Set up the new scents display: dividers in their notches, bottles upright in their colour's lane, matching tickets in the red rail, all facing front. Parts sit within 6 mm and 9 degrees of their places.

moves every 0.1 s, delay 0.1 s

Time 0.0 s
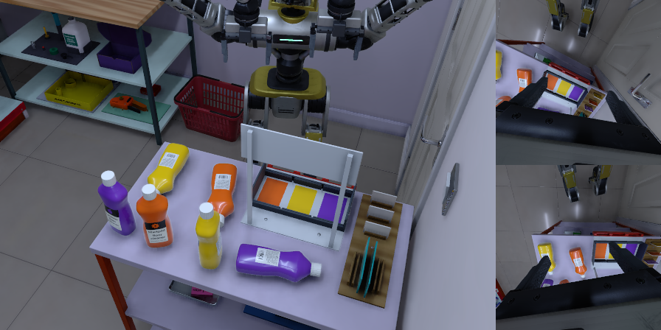C546 R498691539500600500599500490110e438649576 L559682533500600500600500491110e622643564

hold
R500497500 L500497500
R500491500e500491500 L500491500e500491500
R500483500e500482500 L500483500e500482500
R500477500e500478500 L500477500e500478500
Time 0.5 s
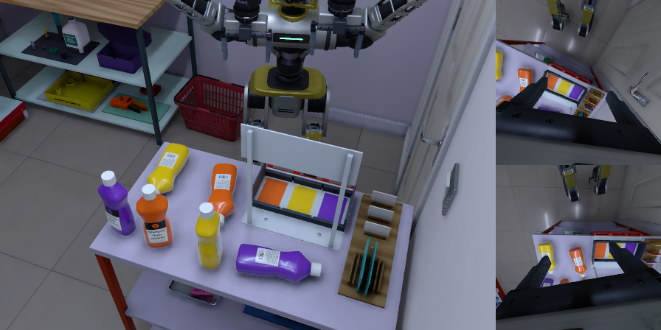C546 R498688539501600500599499490110e438648576 L559679533500600500600500491110e622642564

R500475500e501478500 L500475500e499479500
R500476500e501479500 L500476500e499479500
R500480500e500480500 L500480500e500480500
R500481500e500480500 L500481500e500480500
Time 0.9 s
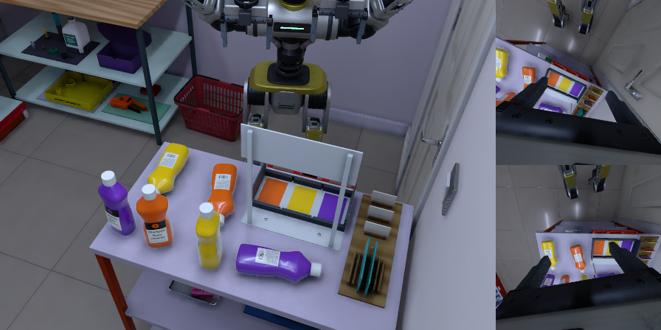C546 R498677539501600500600499490110e438638576 L559669533500600500600500491110e622632564

R500484500e499481500 L500484500e501481500
R500490500e498485500 L500491500e502485500
hold
L500500500
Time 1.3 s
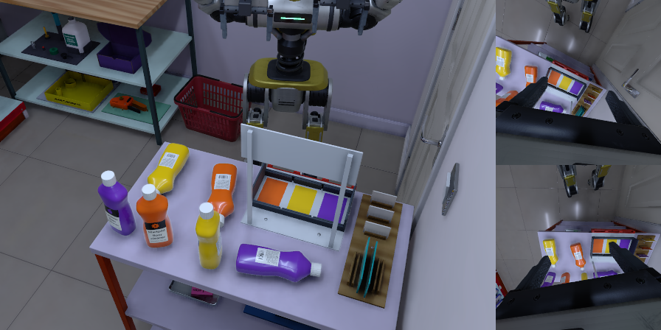C546 R498671539500600500599500490110e438630576 L559663533500600500600500491110e622624564

hold
hold
hold
B505500502
R500500500 B517500507
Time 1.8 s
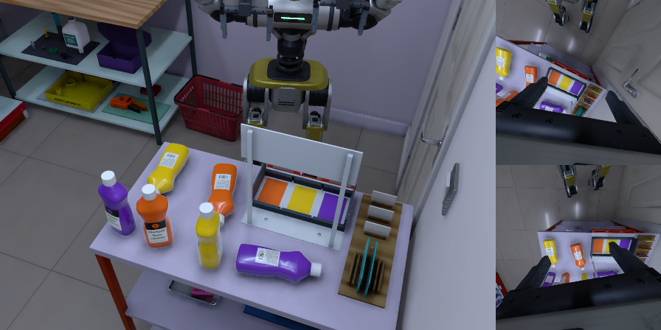C546 R498671539501600500599500490110e438630575 L559663533500600500600500491110e622624563

B533500514
B546501519
B552501522
B551501521
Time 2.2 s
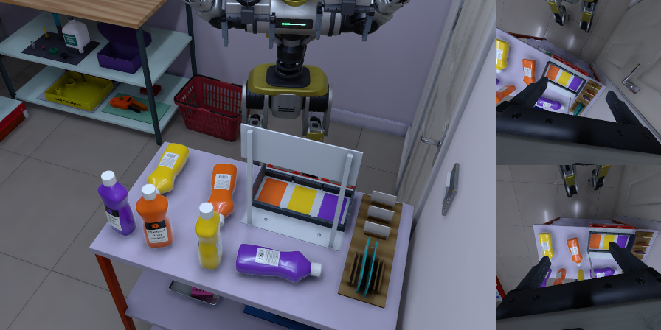C546 R500671525501600500600499494110e438630559 L561663521500600499600500495110e623624555

B542501518
B529501512
B512500505
hold
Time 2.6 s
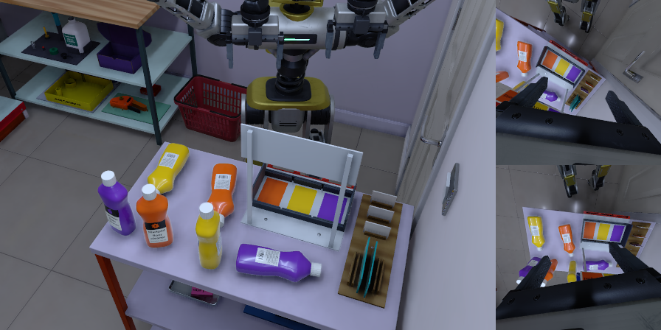C546 R504672503500600501600500499110e440630535 L565664503500600500600500500110e625624541

hold
hold
hold
hold
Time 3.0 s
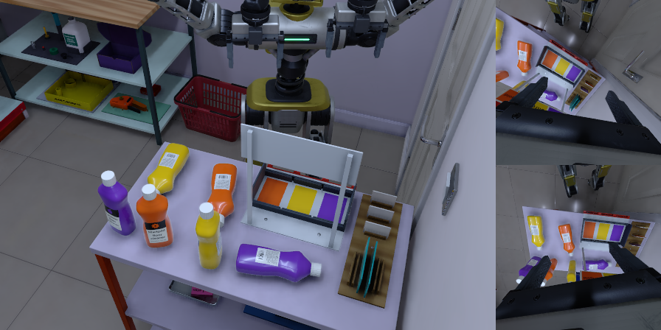C546 R504671504500600500600500499110e440630535 L565663504500600500600500500110e625624541

hold
hold
hold
L500502495500497500460
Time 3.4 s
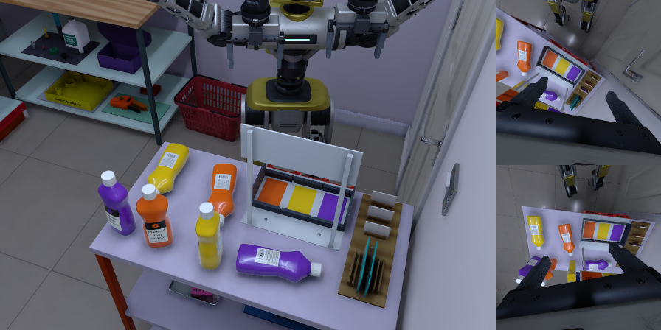C546 R504671504500600500600500499110e440630535 L565663504500600500600500500110e625624540

L500505490500493501460
L501509482500489501460
L502511476501485502460
L501513473501482502460
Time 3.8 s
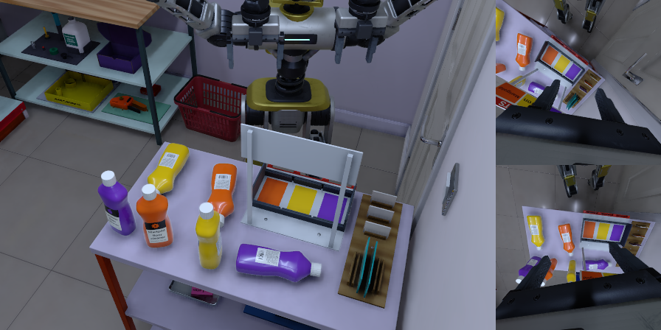C546 R504671504500600500600500499110e440630535 L565665499499600500599501510064e624625539

L502515472500481502479e494502491
L503516471500481502500e495502492
L504516472500481502500e495504490
L505517472501482502500e496506489
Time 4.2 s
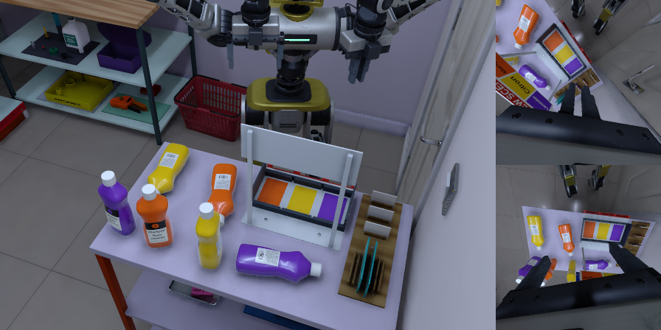C546 R504671504500600500600500499110e440630535 L566672487496600500593504537013e622626534

L506518472501482502500e496506488
L507518472500481502500e498509487
L507519473500481502500e502514484
L508520473500481502500e501515484
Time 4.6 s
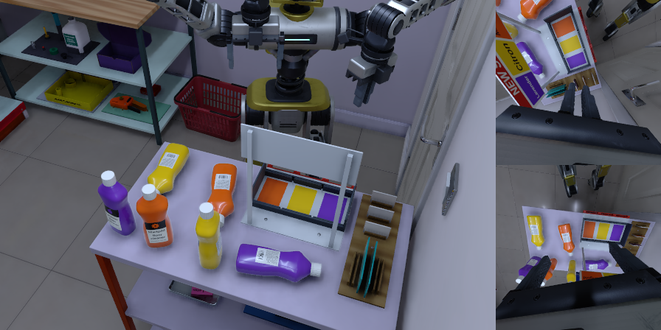C546 R504671504500600500600500499110e440630535 L569679475493600500578506562013e620629528

L509520473500482502500
L509521475501482502500e501515485
L509522475501481502500e501516485
L510523475501481501500e499514487
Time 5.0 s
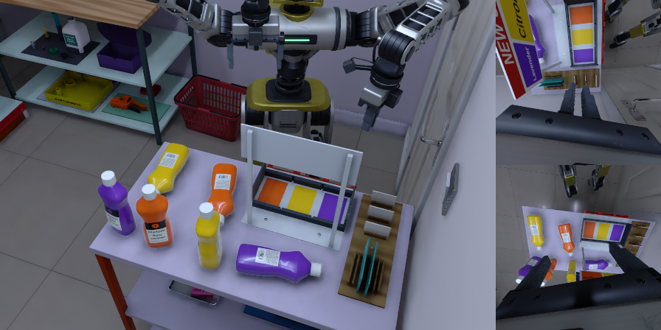C546 R504671504501600500600499499110e440630535 L572689463490599499557507582013e621636522

L510523476500481501500e500516487
L510522477500481501500e502518487
L511523477500482502500
L511524478500482502500
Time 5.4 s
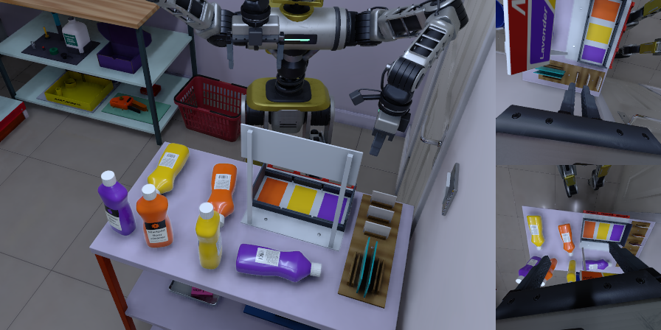C546 R504671504500600500600500499110e440630535 L577699452489599497531506595013e621643516

L511524480501481501500e500519489
L509523481500481501500
L509523481500481502500
L508521482500482502500
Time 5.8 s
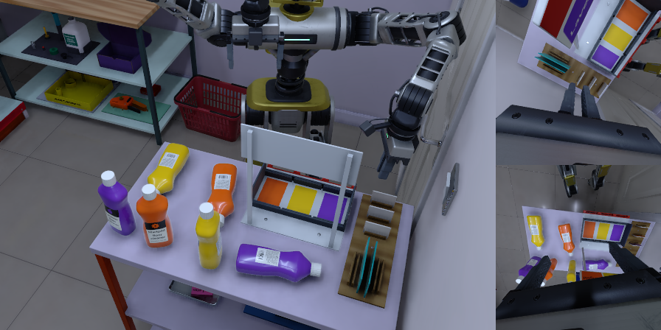C546 R504671504500600500600500499110e440630535 L582709443487599494503506600013e621651511

L507521484500482501500
L505520486500481501500e498515493
L503519487500481502500e498516493
L502518487499481502500
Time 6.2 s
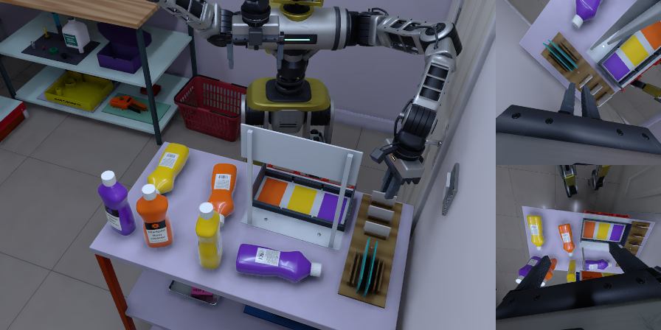C546 R504671504501600500600499499110e440630535 L584719436487599491474505596013e619657507

L500517488499481502500
L499516489499482502500
L498515490499482502500
L497515491499481502500e496510494
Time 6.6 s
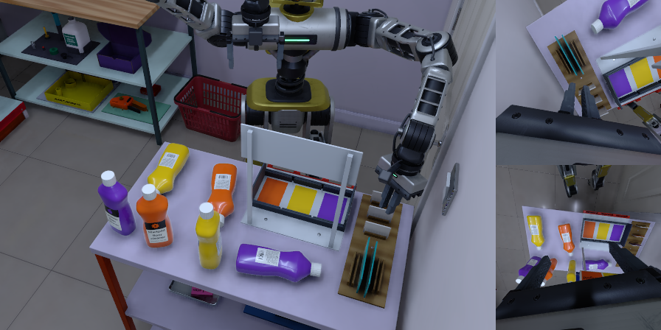C546 R504671504501600500600499499110e440630535 L585726431487598486448505585013e617662505

L495514492499481502500e497511495
L494514492499481502500
L493514493499481502500
L492515494499482502500
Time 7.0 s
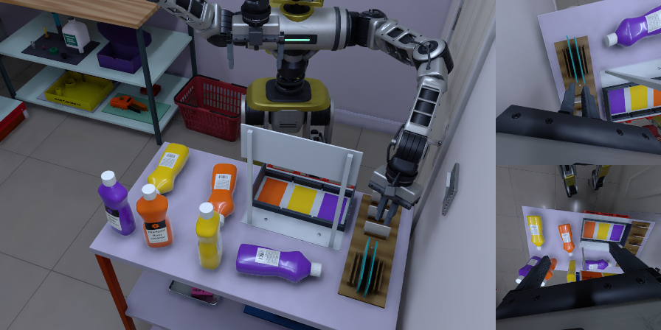C546 R504671504500600500600500499110e440630535 L583733427489598482425504566013e615666503

L492516494499482503500
L491518495499482503500
L490521496499483502500e493512496
L492523497499488501500
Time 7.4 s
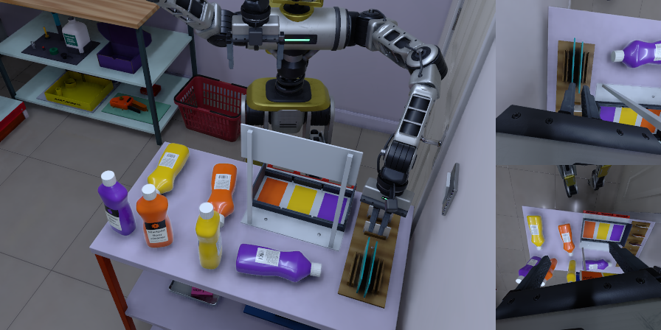C546 R504671504500600500600500499110e440630535 L579740424490597478410501543013e611668501

L496522497499494501500
L499515498
L500507500
L500502501500500500500
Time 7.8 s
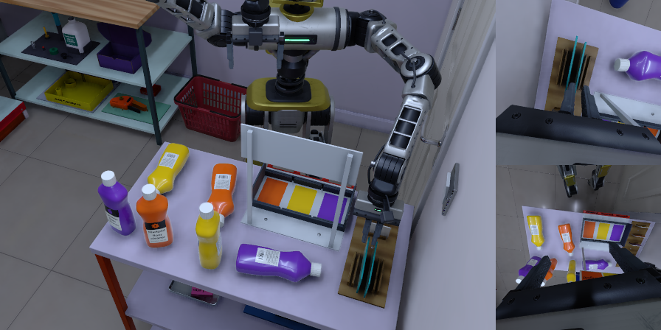C546 R504671504500600500600500499110e440630535 L577749423492597475405500532013e609674500

L500500500
hold
hold
L500506500500499500500
L500512499
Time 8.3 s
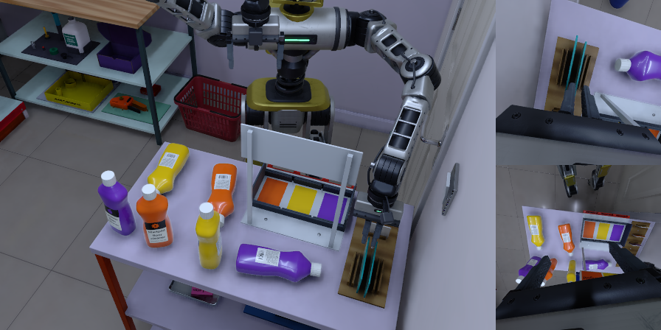C546 R504671504500600500600500499110e440630535 L577749423492597475405500532013e609674499

L500517499
L500518499
L500516499
L499512499
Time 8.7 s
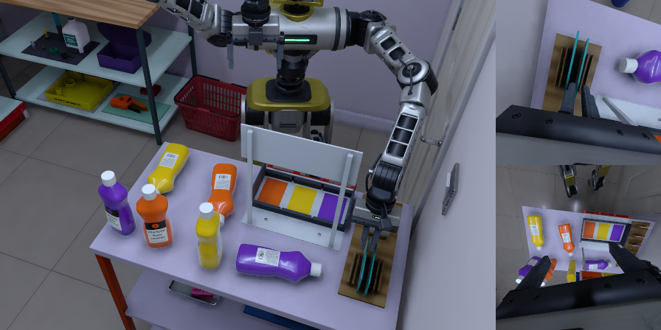C546 R504671504500600500600500499110e440630535 L577757423492597475405500531013e607679499

L499507499
hold
hold
L501500500500500500487
